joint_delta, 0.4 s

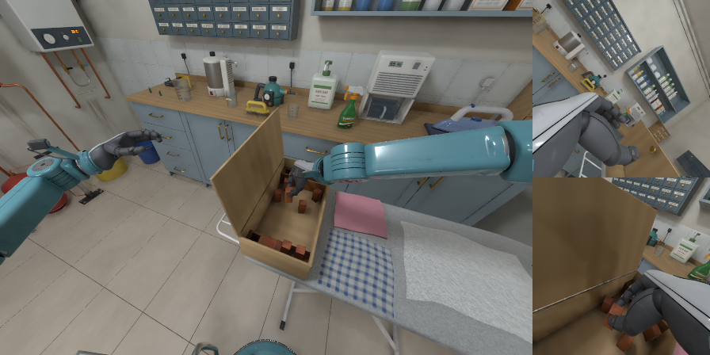R joints 110 29 -118 108 54 -41 98, 514 -28 1004, -5 34 -94, 99 16 0, 8, tips 15 31 124, 15 63 125, 6 44 63. L joints 24 58 -6 78 150 -61 9, 509 356 1147, -3 -99 13, -100 3 0, 47, tips 15 -16 124, 21 -78 126, 4 -78 125. Torso joints 337. Base. Head 6 43. Camera 140 8 1398, 73 7 -68, 10 -99 0

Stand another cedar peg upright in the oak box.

R508519483460506495521492t500510497i502491497m500500500 L501501500501500501501499t500500500i500499500m500500500 T499 B500500500
